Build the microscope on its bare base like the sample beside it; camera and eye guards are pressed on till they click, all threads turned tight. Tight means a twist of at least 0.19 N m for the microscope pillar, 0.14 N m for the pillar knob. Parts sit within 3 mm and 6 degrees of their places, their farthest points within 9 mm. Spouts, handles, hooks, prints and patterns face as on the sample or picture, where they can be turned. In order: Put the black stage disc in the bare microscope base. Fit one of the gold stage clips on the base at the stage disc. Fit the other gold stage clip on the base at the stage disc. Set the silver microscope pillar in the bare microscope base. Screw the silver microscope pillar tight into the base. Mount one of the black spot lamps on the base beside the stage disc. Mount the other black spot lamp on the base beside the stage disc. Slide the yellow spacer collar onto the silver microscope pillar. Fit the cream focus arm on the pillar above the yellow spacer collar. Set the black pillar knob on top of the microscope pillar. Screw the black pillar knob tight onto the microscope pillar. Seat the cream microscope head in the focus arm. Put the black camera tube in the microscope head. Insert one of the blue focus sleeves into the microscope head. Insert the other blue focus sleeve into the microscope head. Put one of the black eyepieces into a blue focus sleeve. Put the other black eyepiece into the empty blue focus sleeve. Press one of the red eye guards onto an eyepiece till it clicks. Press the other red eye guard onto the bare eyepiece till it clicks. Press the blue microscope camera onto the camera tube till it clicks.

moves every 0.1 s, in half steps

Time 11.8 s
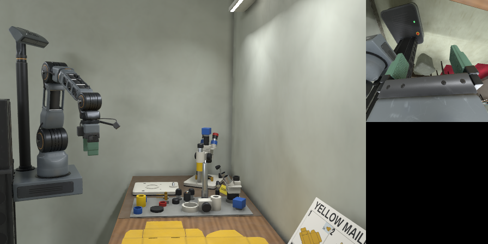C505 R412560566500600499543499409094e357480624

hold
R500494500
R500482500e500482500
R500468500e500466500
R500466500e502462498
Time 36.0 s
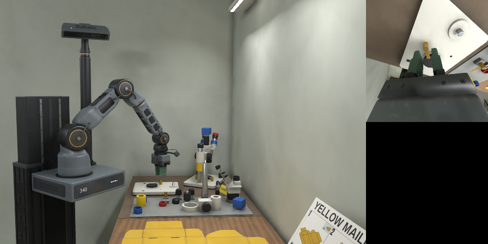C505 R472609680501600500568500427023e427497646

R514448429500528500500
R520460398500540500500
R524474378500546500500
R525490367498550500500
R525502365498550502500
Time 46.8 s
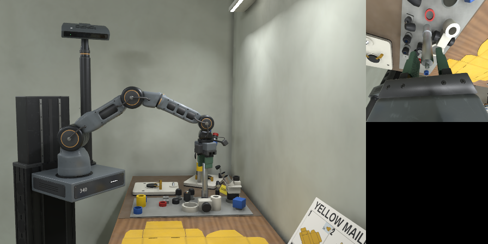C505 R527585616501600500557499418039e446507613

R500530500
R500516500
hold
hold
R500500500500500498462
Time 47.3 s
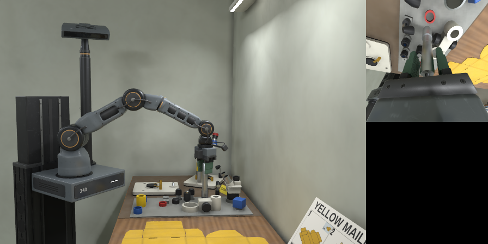C505 R527590616501600500557499418039e448509613

hold
hold
hold
hold
hold
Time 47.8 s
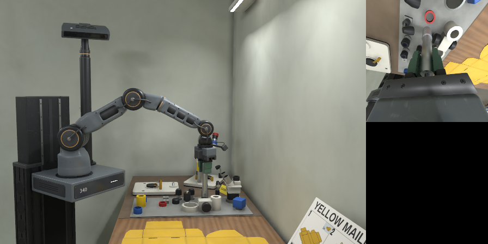C505 R527590616501600499557499418025e447508613

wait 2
R500480498
R500458500
R494432502500496500500
R481418510500486500500
R456414524500462500500
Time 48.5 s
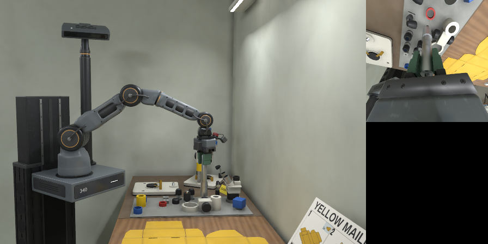C505 R525578617501600499560499420025e444503613

R433418538500438500500
R424434551500426500500
R427450558500422500500
R431466564500418502500
R435476568500418502500
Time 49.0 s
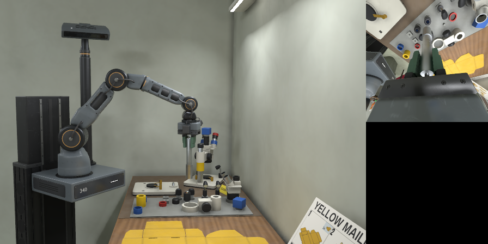C505 R507563630501600500596499473025e427487617

R442484571500418500500
R448490577500420500500
R455496580500420500500
R461504584500420500500
R465514587500418500500
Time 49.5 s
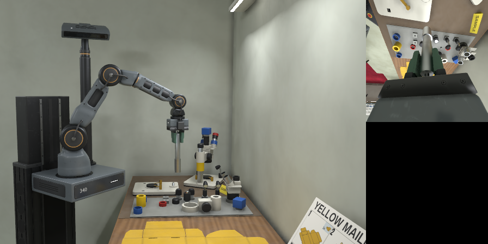C505 R494562651501600500589499545025e418482624

R471526589500420502500
R481546584500428502500
R490562573500442500500
R494564547500462500500
R498556520502482500500
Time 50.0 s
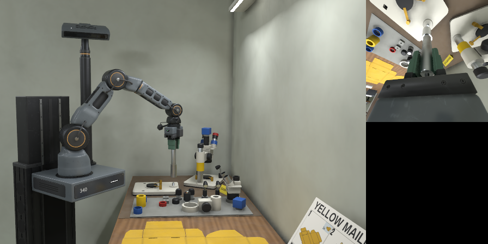C505 R489574671501600499550500587025e422487633

R500536504
R502518500500500500500
R500506500
hold
hold
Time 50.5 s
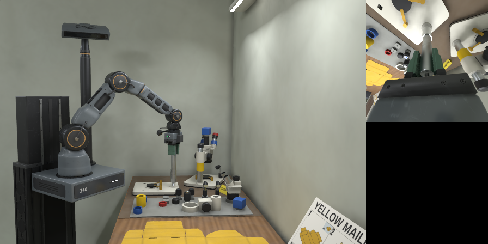C505 R489580671501600500548500588025e424489635

R500496498
hold
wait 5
R500500500
R500504498
R500506498
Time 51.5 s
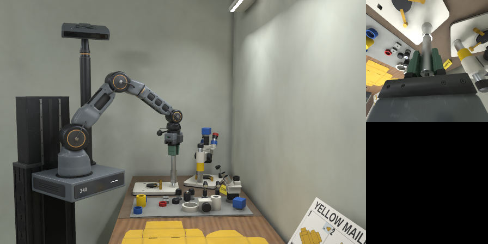C505 R489581671501600500548500588025e424489635

hold
R500500500500500500500
hold
hold
R500504500
R500510500500506500500
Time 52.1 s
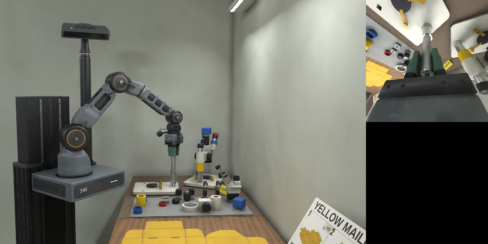C505 R489582671501600500548500588025e425490635

R500508500500532500500
R500500500500564500500
R502500500500592500500
R502500500500610500500
R502500500500620500500
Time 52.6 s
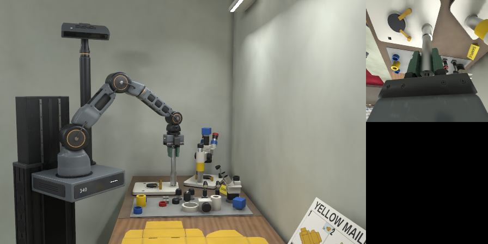C505 R489583671501600500590499544025e425490635

R502500500500622502500
R502500500500622502500
R502500500500622502500
R502500500500622502500
R502500500500622502500
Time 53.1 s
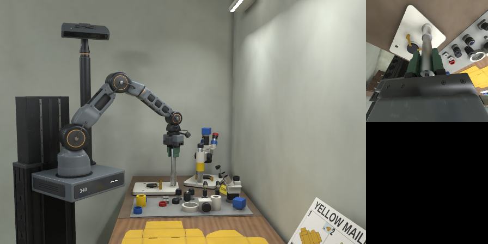C505 R489583671501600500573500431025e425490635

R502500500500622502500
R502500500500622502500
R502500500500622502500
R502500500500620502500
R502500500500622502500
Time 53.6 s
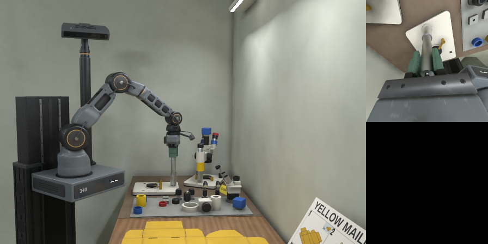C505 R489583671501600500483500401025e425490635

R502500500500622502500
R502500500500622502500
R502500500500622502500
R502500500500622502500
R502500498500622502500
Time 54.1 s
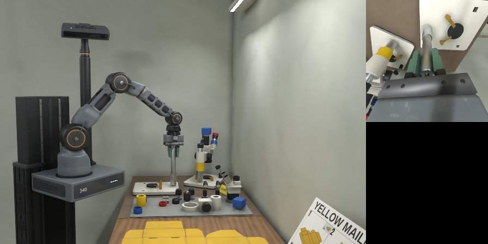C505 R489583671501600500405501470025e425490635

R502500498500622502500
R502500500500620502500
R502500500500604502500
R502502500500584502510
R502502500500550502500
